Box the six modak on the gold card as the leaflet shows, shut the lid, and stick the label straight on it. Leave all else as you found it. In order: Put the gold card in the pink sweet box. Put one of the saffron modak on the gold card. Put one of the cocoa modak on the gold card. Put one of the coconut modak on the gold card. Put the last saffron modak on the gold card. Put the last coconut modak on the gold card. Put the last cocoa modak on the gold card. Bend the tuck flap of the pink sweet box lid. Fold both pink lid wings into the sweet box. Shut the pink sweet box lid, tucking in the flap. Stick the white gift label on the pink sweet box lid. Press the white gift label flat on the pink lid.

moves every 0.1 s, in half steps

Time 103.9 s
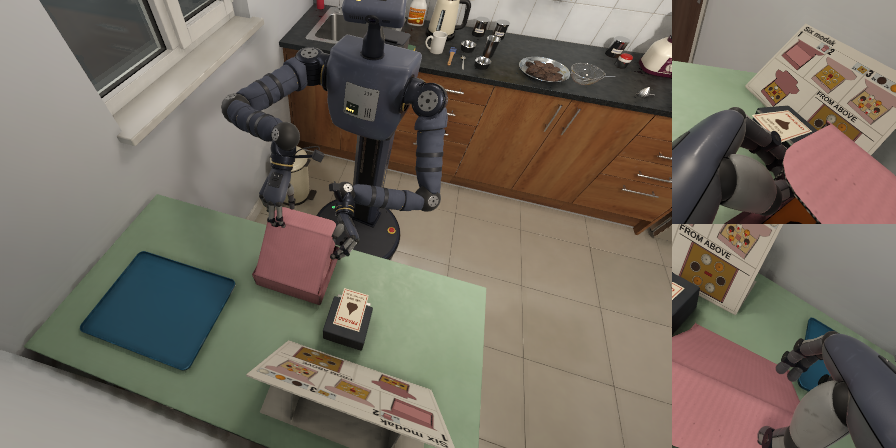C554 R465685387507600497463499407056t515511625i524582625m506582625r490540566l479539559e420656473 L497714373443540428426514566000t516463624i523447626m506450624r490457556l478458551e582719435

R550538485514486513500
R523548508506494507500
R506544516e496518505
R502528512e493510506
hold
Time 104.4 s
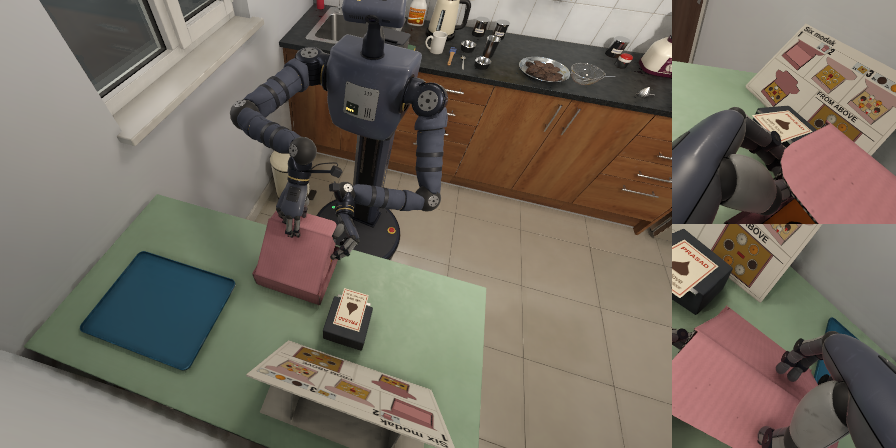C554 R472695388500600504469504405056t515511625i524582625m506582625r490540566l479539559e425659469 L497714373443540428426514566000t516463624i523447626m506450625r490457556l478458551e582719435

hold
hold
L499500502t499494498i499506498m500500499
L500500504t500498499i500502499m500500499
L501502507t500501500i500499500m500499500
L505502513500502500500t500502500i500498500m500498501
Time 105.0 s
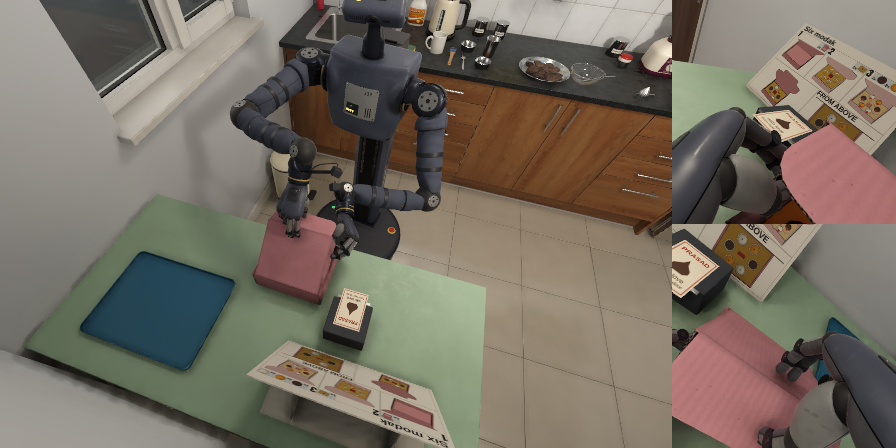C554 R472695387501600504469504405056t515511625i524582625m506582625r490540566l479539559e425659469 L497715373443540428426514566001t516464624i524445626m506450624r490457556l478458551e582719435

L516506533498508499500t500503500i500497500m500497501
L531506548497518497500t500505500i500496500m500496500
L557500529505526489500t499511500i500488500m500485500r500502503l500502504e600474495
L571492492513532480500t499508500m500485500r500502506l500501503e619442473
L551488452512538472500r500502506l501502505e603422458
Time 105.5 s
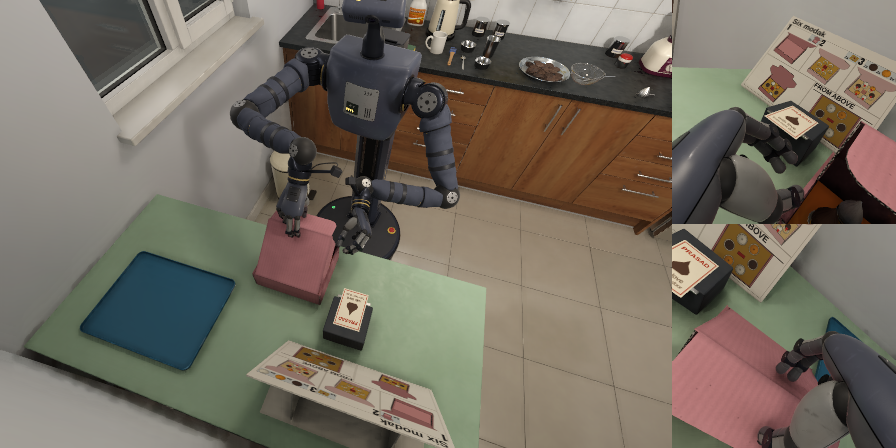C554 R472695388501600504469504405056t515511625i524582625m506582625r490540566l479539559e425659469 L507715380435547441440516579023t515474624i524434626m506436625r490459559l478460553e601714435

L517488427506544470500r500500502l501501503e571418452
L488490412498546471500r500500502e539424449
L474490408493548471500r500501503l500500502e517430451
L475492417491548470500e509434454
L478494430489548471500r500500502l500500502e501436457
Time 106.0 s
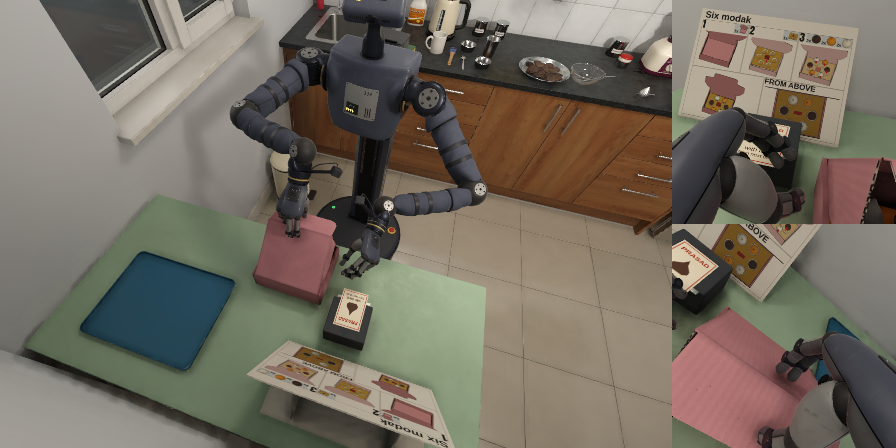C554 R472695388501600504469504405056t515511625i524582625m506582625r490540566l479539559e425659469 L506714360432566469484529594028t515475624i524432626m506432625r490460565l478461557e611695422

L463502440490548472500r500500501l500500502
L442510447492548473500
L432512460492542477500r500500501
L441512470493532482500
L465508485496516489500
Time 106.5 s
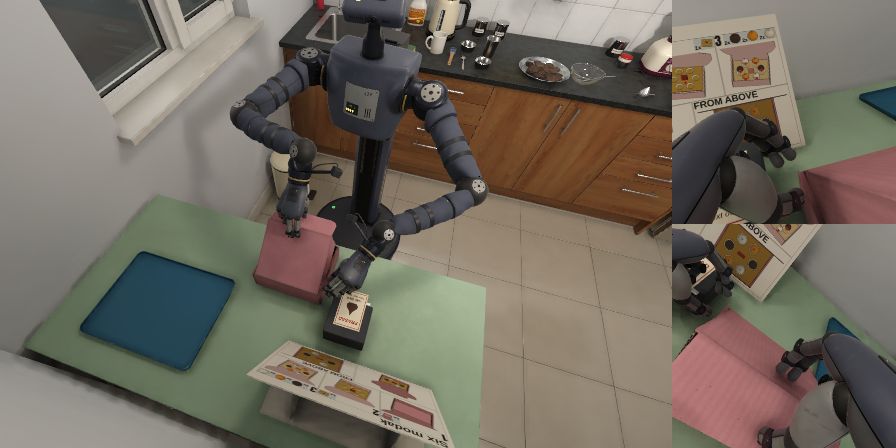C554 R472695387501600504469504405056t515511625i524582625m506582625r490540566l479539559e425659469 L493717348439579489528534590028t515475624i524432626m506432625r490460566l478461559e601681410

L487502494
hold
hold
hold
R494500504501502498500 L491506505500502500500
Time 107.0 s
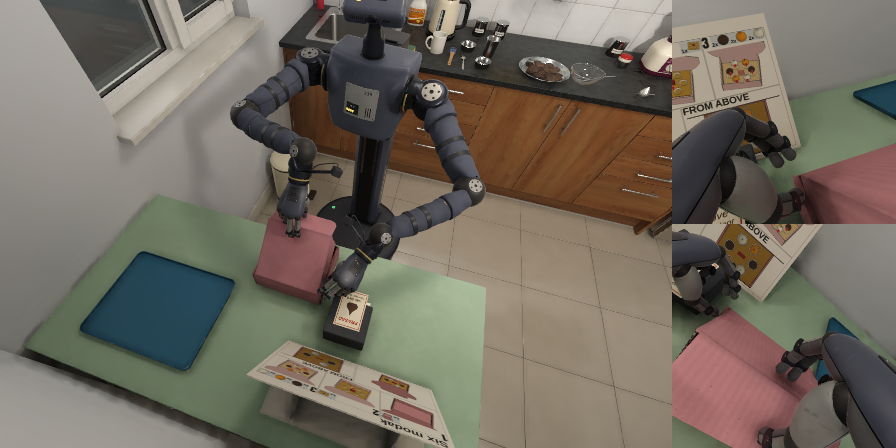C554 R472695388501600504469504405056t515511625i524582625m506582625r490540566l479539559e425659469 L491717347440580489530534589028t515475624i524432626m506432625r490460566l478461559e599681409

R491498507 L486510507
R493498506501502498500 L489512506
L495508502
L497506501
R500502500497500501500 L497508501
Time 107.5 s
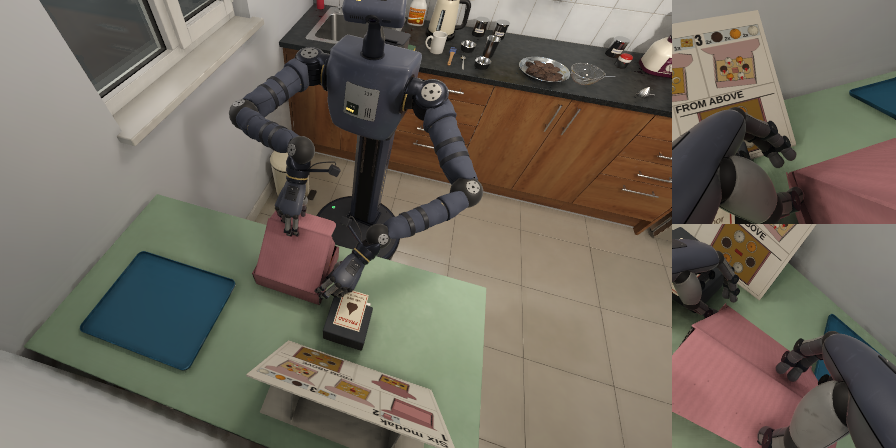C554 R471694389502600504468505405056t515511625i524582625m506582625r490540566l479539559e424659470 L490719348440580490531534589027t515474624i524432626m506432625r490460566l478461559e598682409

R500514504479500508500 Lt501501500
R500526509461500514500
R502532510457500514500 Lt500502501
R500534504461500514500
R499536497472500510500e492528514 Lt500503501
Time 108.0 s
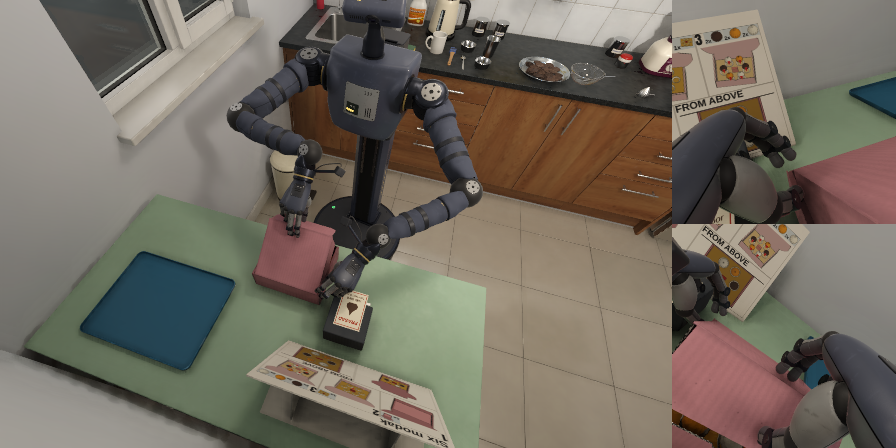C554 R471700389491597475469474408056t515511625i524582625m506582625r490540566l479539559e419666475 L490719348440580490531534589026t515473624i524432626m506432625r490460566l478461559e598682409

R496536489482500505500e496522509 Lt500504501
R495534482493500501500e504518502
R493532482503500499500 Lt499505501
R495530487
R497528492 Lt499505500
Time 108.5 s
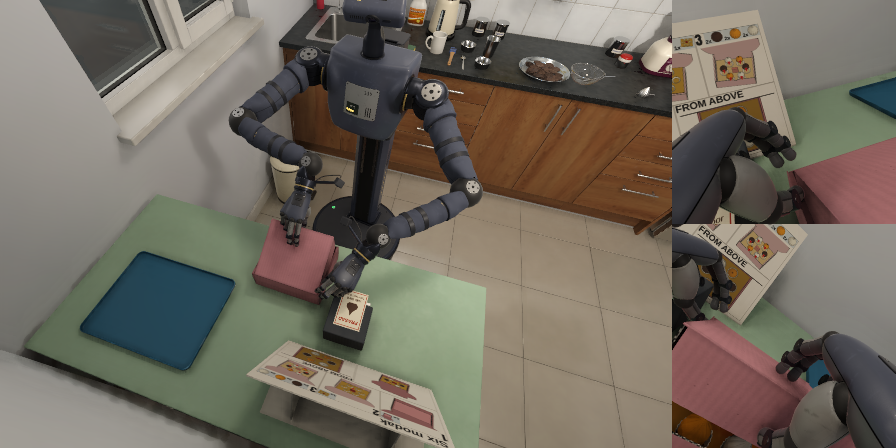C554 R470708386490595470470468410057t515510625i524582625m506582625r490540566l479539559e420670476 L490719348440579490531534589026t515473624i524432626m506432625r490460566l478461559e598682409

R498526499495500502500t501502500 Lt499506500
R500526504488500503500t501503499
R501528507485500504500
R502526510488500503500t501504500i499500500 Lt499506501
R505518518
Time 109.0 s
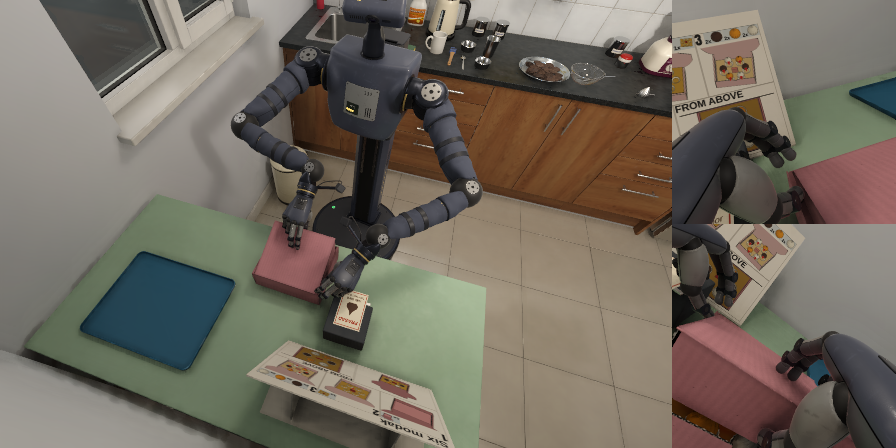C554 R470715387487591462471460413059t515509624i524583625m506583625r490540566l479539559e420676478 L489719348440579490531534589027t515474624i524432626m506432625r490460566l478461559e598682409

R508510523503502499500t500505500e496500505 L500504500
R506506522520502494500t500504500i500499500m500499500e498484495 L505496498t499506501
R504506515535500489500t500506500i500497500m500497500r500500499e500476489 L515486496498500499500
R505510513533500488500t500498500i500499500m500498500r500501500 L527470494494498498500t499504501
R506516511523500492500m500497500r500501500 L537460494488494497500t500498500e534484506
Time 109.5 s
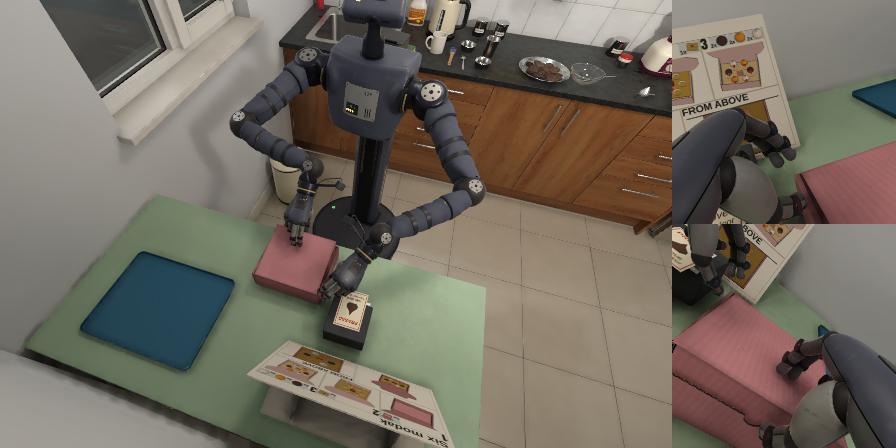C554 R472717392493597479468478408053t515515624i523582625m507584625r490540566l479539559e420674477 L493716347441580488531536588032t514480625i524432626m506432625r490460566l478461559e601680410

R504524511512500497500r500500501 L544472504476488494500t500496500e538510519
R502526510r500499500 L551490509465482491500t501496499e538538532
R501522507 L554496506456478490500e534548537
R501516503m499498500 L555492500454478491500e528546536
L554490497452478490500e524540535
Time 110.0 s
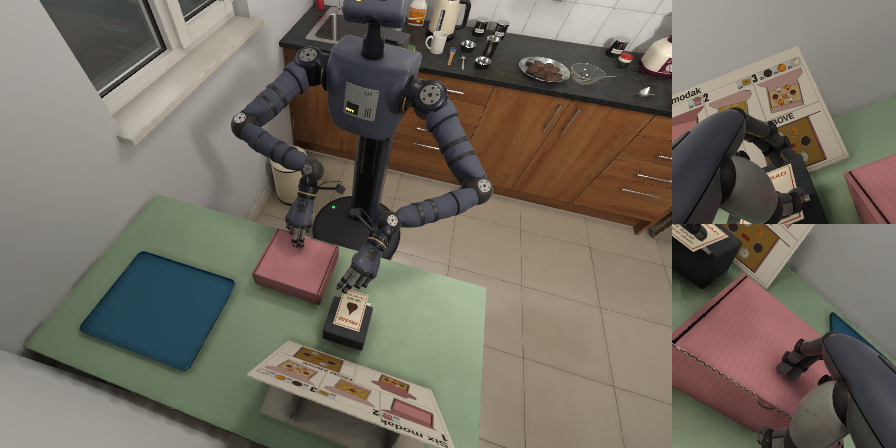C554 R473722394494598484468483407056t515511624i523582625m506582625r490540566l479539559e420676477 L507711347451575454521560577028t515475624i524432626m506432625r490460566l478461559e610688417

R500502500501498498500 L549494502452478490500e518540534
R493478495500494496500 L539508526454476491500e511546535
R487450490497490492500 L528522551456478492500
R470444478493476486500m501500500 L518524560462482492500
R454458469487462479500m501501500 L512520553470486494500
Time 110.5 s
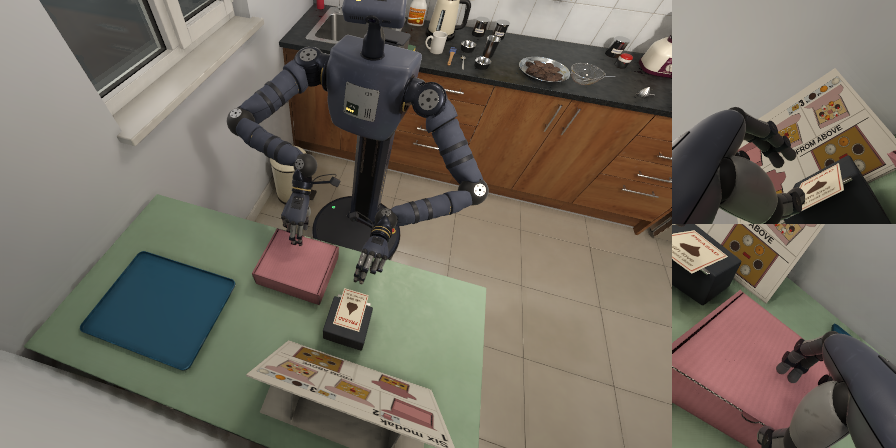C554 R470715392502598481476482405055t515511624i523582625m506581625r490540566l479539559e416672481 L517712354469552421515585550028t515475624i524432626m506432625r490460566l478461559e613699426

R440468463483454473500 L504514532484492497500
R434474461484454471500m500501500 L497508512494496499500
R441480461485460474500
R451486468485468478500 L501502498
R455488472486474483500e499516506
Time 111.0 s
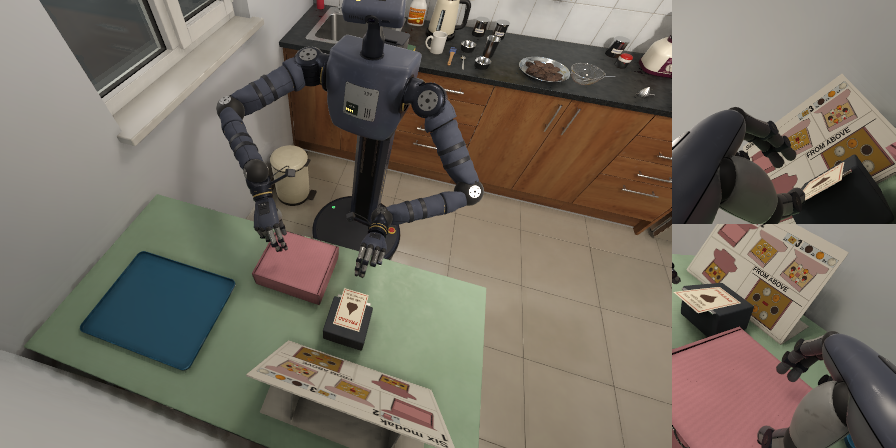C554 R457709382532592475508472404056t515511624i523582625m506582625r490540566l479539559e407669491 L518714357473546416514589544028t515475624i524432626m506432625r490460566l478461559e612703429

R452490470487474484500e514544497
R449498467487472484500e532562481
R447500466487472484500e545558467
R451502468487474484500e550536454
R463502475488478488500
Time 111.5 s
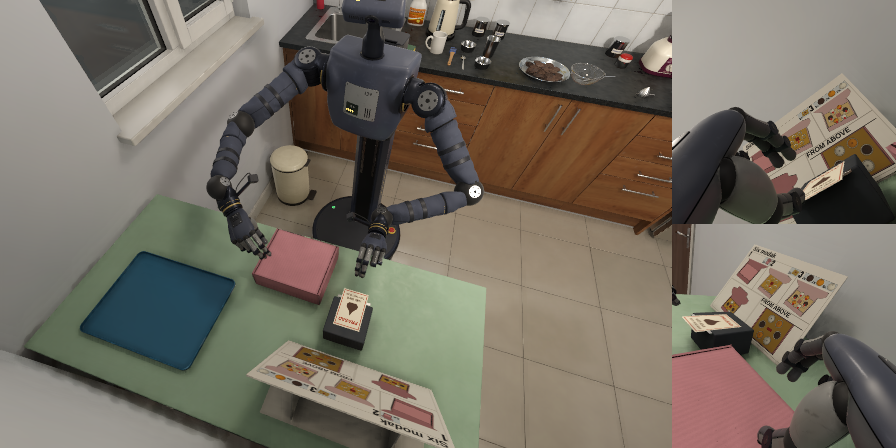C554 R444707374551583476525459412056t515511624i523582625m506582625r490540566l479539559e416681484 L518714357473547416514589544028t515475624i524432626m506432625r490460566l478461559e612702429

R469502480491482492500
R470502483494486493500
R474502484494488493500
hold
hold
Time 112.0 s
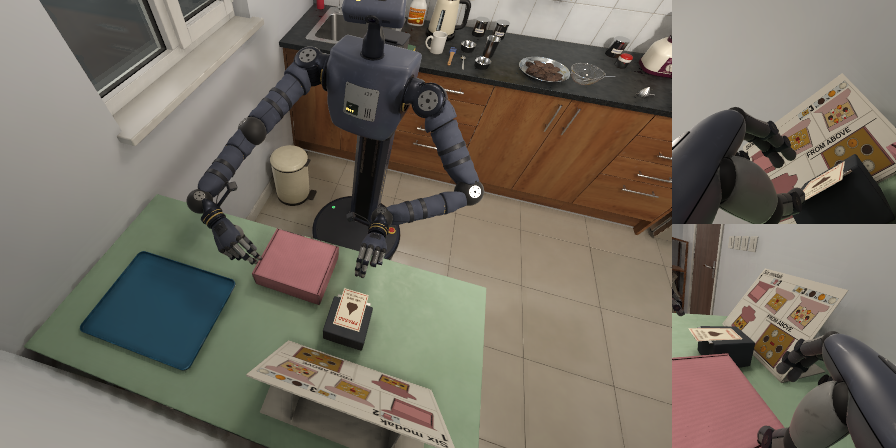C554 R438707369560577478532451419056t515511624i523582625m506582625r490540566l479539559e427676471 L518714357473547416514589544028t515475624i524432626m506432625r490460566l478461559e612702429

R497502501
hold
hold
L496522485t500498500i500502499m500502500
R500500500500498500500 L491542470501500498500t500497500i500503499m500501500r500500499l501500500
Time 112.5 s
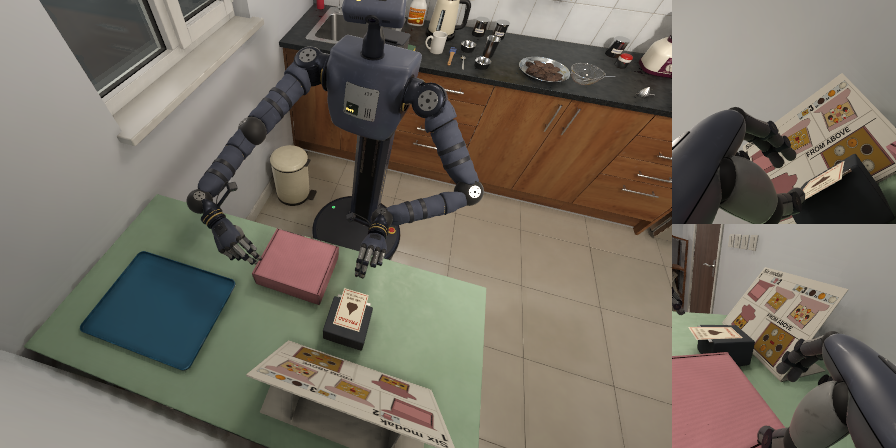C554 R438708370559577478532452418056t515511624i523582625m506582625r490540566l479539559e427676471 L518716356473546416514589544027t515475624i524433625m506432625r490460566l478461559e611703429

L488544462t500498500i500501500m500502500r500499500
R498500499500500500500 L487532459t500498500i500501500m500501500e472504488
L488518462t500494499i500503500m500503500r500500498l500500498
R499500502 L488504467t500499500i500501500m500501500r500501500l500501500
L494500480t499502500i500499500m500499500r500500501l500500501
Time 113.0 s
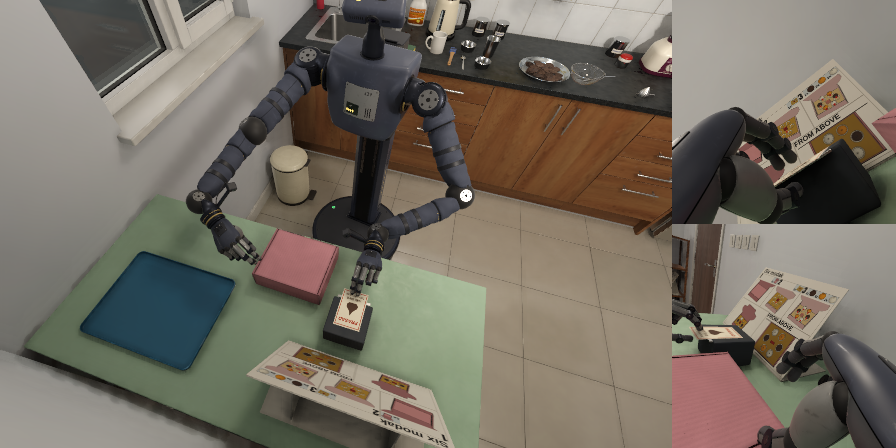C554 R438708370559577478533452419056t515511624i523582625m506582625r490540566l479539559e428675470 L514723346473547416515588545019t516470624i524436625m506435625r490460565l479461558e604705426

Li500498500
hold
hold
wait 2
Lt500496500i500504500m500504500
hold
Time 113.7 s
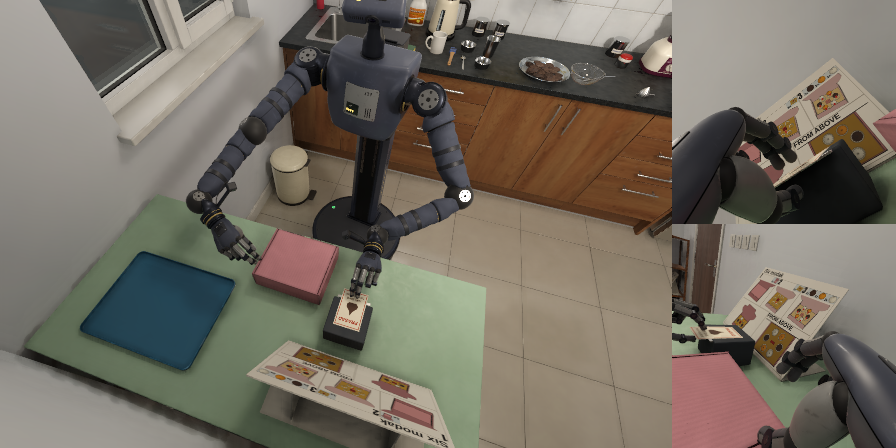C554 R438708370559577478533452419056t515511624i523582625m506582625r490540566l479539559e428675471 L514723345473547416515588545020t515471624i524436625m506436625r490460567l479461560e604705426

Li500504500m500504500
Lt500497500i500504500m500504500
Li500504500m500504500
Lt500497500i500505500m500504500
Lt500497500i500505500m500504500
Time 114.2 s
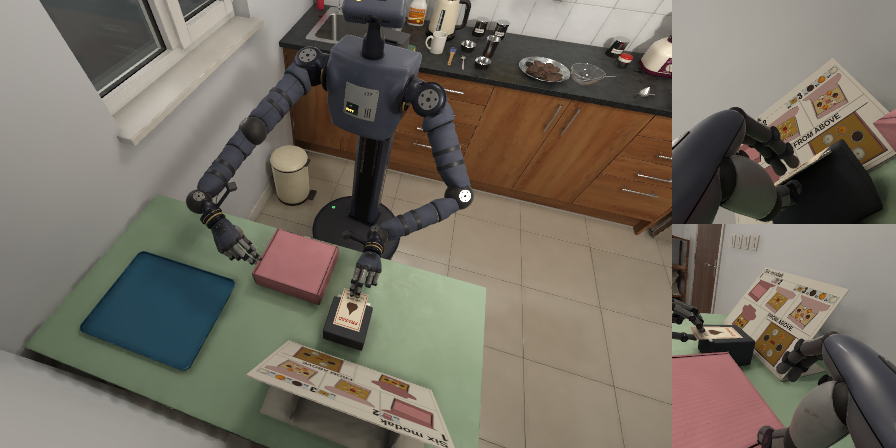C554 R438708370559577478533452419056t515511624i523582625m506582625r490540566l479539559e428675471 L514723345473547416515588545009t515467624i524443625m506442625r490460567l479461560e604705426

L500500500t500497500i500505500m500504500
Lt500497500i500505500m500505500
Lt500497500i500505500m500505500
Lt500497500i500500499m500504500
Lt500496500i499499499m499500500
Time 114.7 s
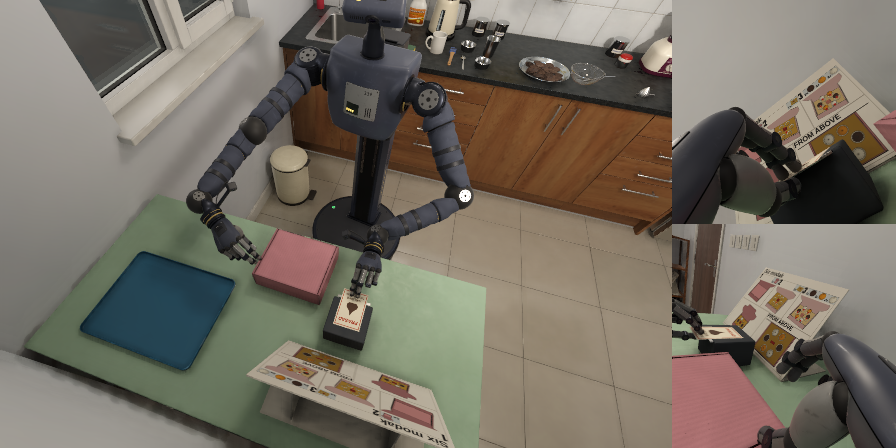C554 R438708370559577478533452419056t515511624i523582625m506582625r490540566l479539559e428675471 L514723345473547416515588545002t515464624i524447625m506447626r490460567l479461560e604705426

Lt500495500
Lt501497499i499504500m500503499r500500499l500500499
Lt501494498i499507499m500507498r500500497l500500497
Lt501495498m500507497
L500496500i499504498m500505497r500500497l501500497
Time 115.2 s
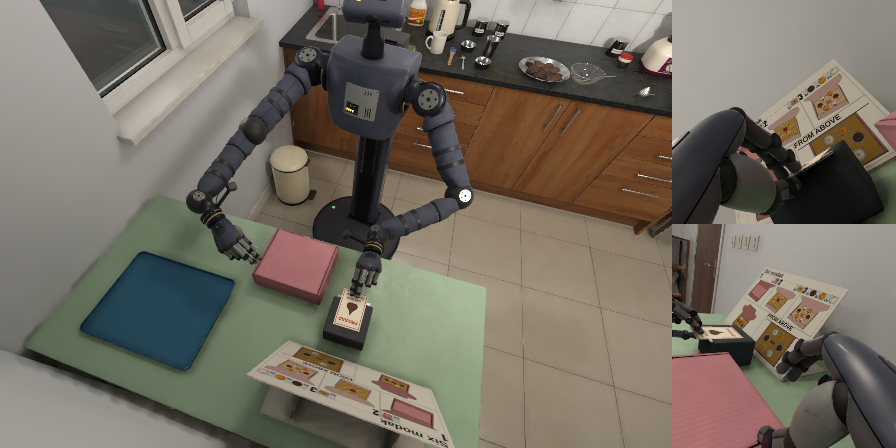C554 R438708370559577478533452419056t515511624i523582625m506582625r490540566l479539559e428675471 L514722345473547416514588544000t515463624i524448626m506448626r490460564l479461557e604705426

L500486504502500501500t501493498r500500497
L501478507m500503498l501499498
L502474512t500494498r500500497l500500498
L504464517m499503499l500500498
L506450520r499499497l500500498
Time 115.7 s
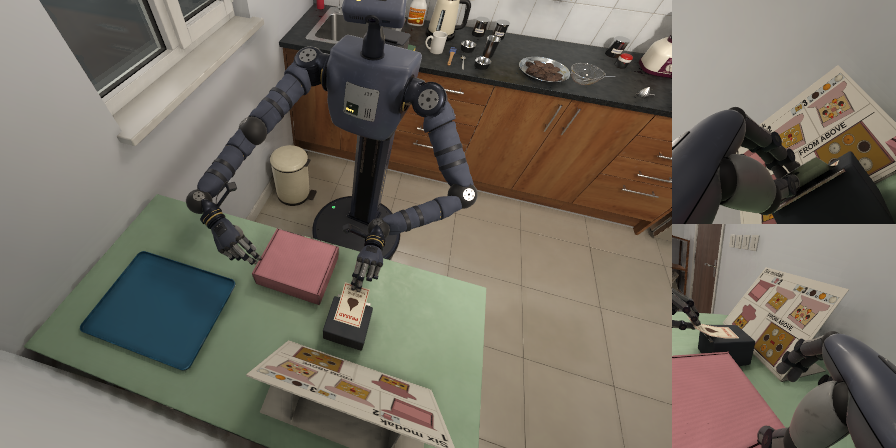C554 R438708370559577478533452419056t515511624i523582625m506582625r490540566l479539559e428675471 L515716348473547416514588545000t515461624i523449625m506449625r491460560l479460554e606703426

L506436520e521476492
R501500498 L506420516e519470486
L487420520r500499499l500499499e500480485
L454440535e470500485
L424468550e440520487
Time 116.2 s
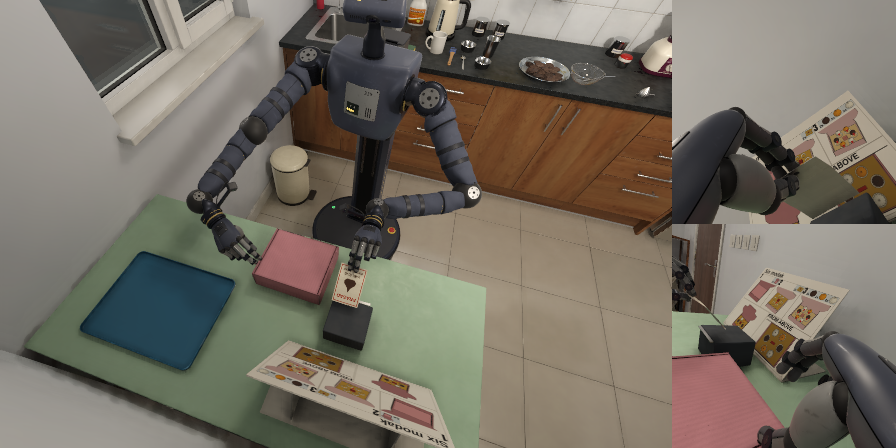C554 R438707370559577478533452419056t515511624i523582625m506582625r490540566l479539559e428675470 L509698355473547416514588545000t515461624i523449625m506449625r490458558l478459552e607699423

L408490556e421534492
L400502559500502500500e409538498
L399506561e405534502
L399504561500502500500e403530508
L401504562e401526512
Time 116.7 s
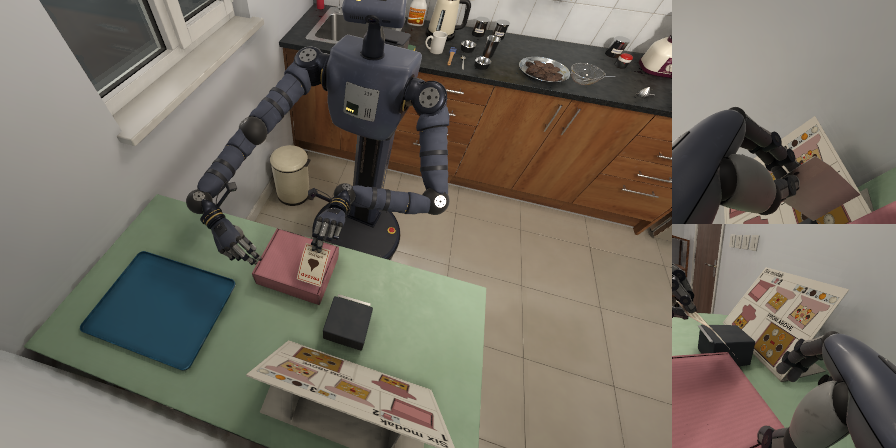C554 R438708369559577478533452419056t515511624i523582625m506582625r490540566l479539559e428675470 L483699371472548417515588545000t515461624i523449625m506449625r490458558l478459552e583708422

L410508557500502500500e413520515
L429514543e432514516
L456514527500502500500
L482508512t499495498i500502500r500499500
L498502504
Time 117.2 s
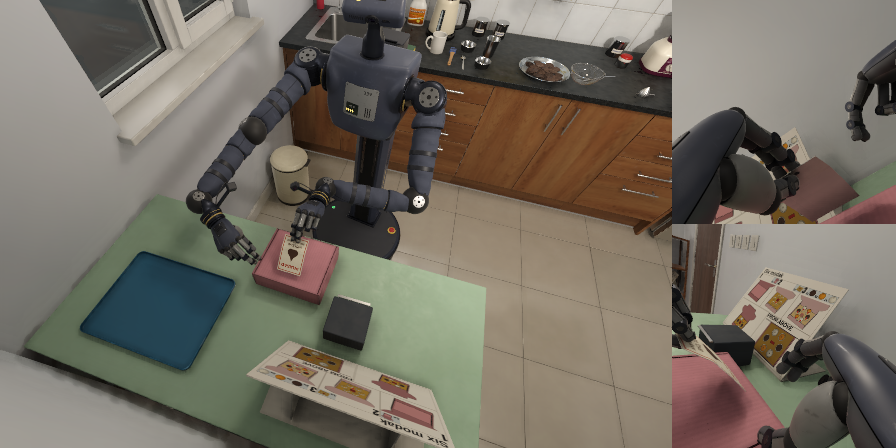C554 R438708370559577478533452419056t515511624i523582625m506582625r490540566l479539559e428675470 L469701379472547417515588545000t515461624i524449625m506450625r490458558l478459552e568711426

L502500501
hold
R513500495t500509500i500492500m500492500 L500510500
R541500485t500512500i500488500m500488500 L504526502
R568502475t500512500i500488500m500488500 L507534505497500501500
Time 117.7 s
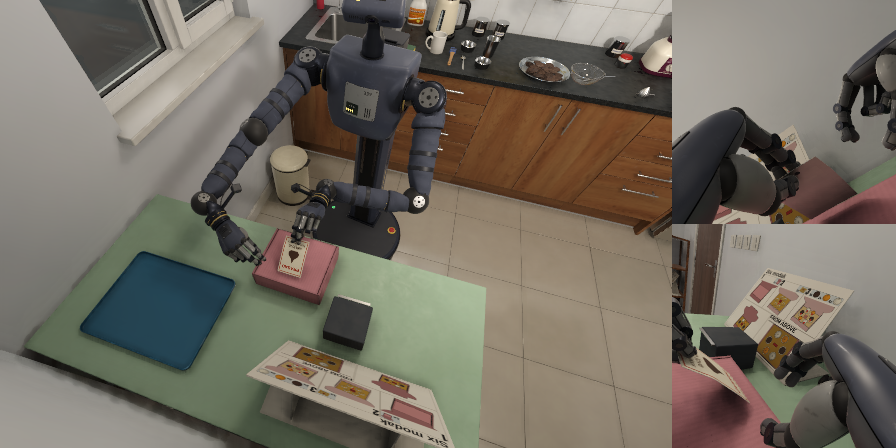C554 R443708367559577478533452419037t515520624i523573626m506573625r490540566l479539559e429676470 L470705379471547417515588545000t514462624i524449625m506450625r490457558l478459552e568712426

R583502469t500502500i500499500m500499500 L508532512
R585506469t500506499i500497499m500497499r500500498l500501498 L506528516502500501500
R574512475t500502500i500498500m500498500r500501500l500500501 L504528515505500498500
R560520482i500497500m500497500l500500501 L503528514508500497500
R547524488r500500501 L503528512511500496500e505504504
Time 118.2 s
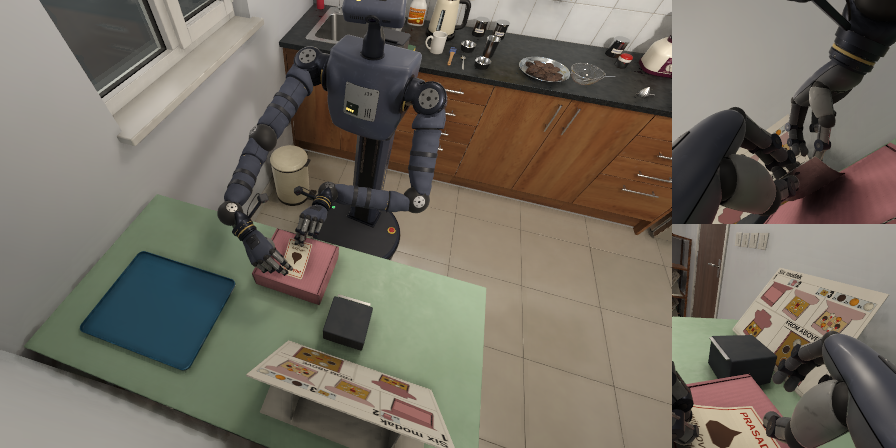C554 R463711361559577478533452419028t515525624i523569625m506568625r490541566l478539560e436680467 L471713383472551418516586548000t514462624i524449625m506450625r490457558l478459552e570715430

R531528494t500502500i500499500m500498500 L504526511512500497500
R514530497t500501500m500501500 L503526508515500496500
R503530499m500501500 L502522505513500495500
R500526500t500499500m500501500
R499520502 Lm500501500
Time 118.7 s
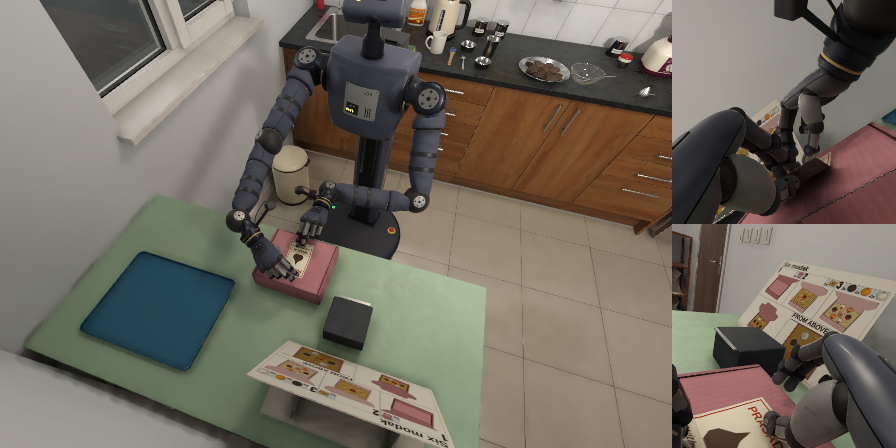C554 R466718360560577478533452419027t516526624i523568625m506569625r490540566l478539560e441682465 L472718385473559423519581556000t514462624i524449625m506450625r490457558l478459552e570716431

R499514502
R502514501t499498501
Rt498497501
R503510499t497495501 L500500500
Rt496493502
Rt495492502
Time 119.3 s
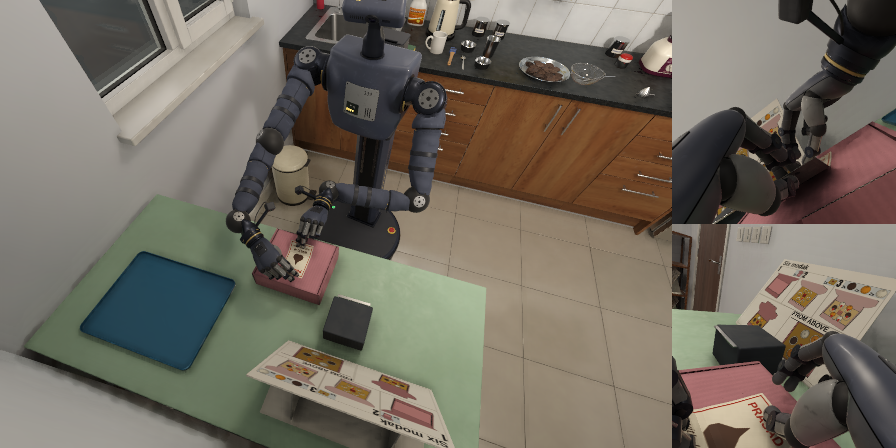C554 R465719360559577478533452419023t518530623i523568625m506569625r490540566l478539560e442682465 L472718385474559423519581555000t514462624i524449626m506449625r490457558l478459552e570716431

R503512499t495491502 L499500502503500499500t500497499
R501520498 L501498503505500498500t501500500i500501500m500501500
R501524498t494490501 L501494503512500497500t500501500i500498500m500498500
R502524496t493489501 L501490503520500494500t500502500i500497500m500496500
R504522495t491487501 L500488504526500491500t500503500i500495500m500495500
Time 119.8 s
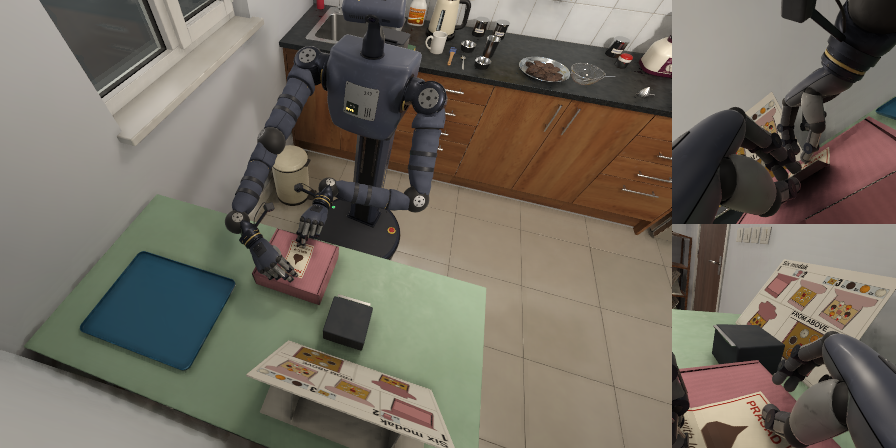C554 R465719360560577478532451419023t520530623i523568625m506569625r490540566l478539560e444680463 L472718385476566429521575562002t515465624i524448625m506447625r490457558l478459552e570716431

R504520495t489486502 L503490508528502490500t500506499i500489500m500491500r500500502l500500502
R502520496t487486502 L503488514526502491500t500507499i500491500m500492500e489490491
R501520498499502502500t486486502e508500497 L505488519522500494500t500507499r500503504l500502505
Rt484485501 L505488524517500496500t500506500r500502504
L504490526t500505500r500500503l500500503
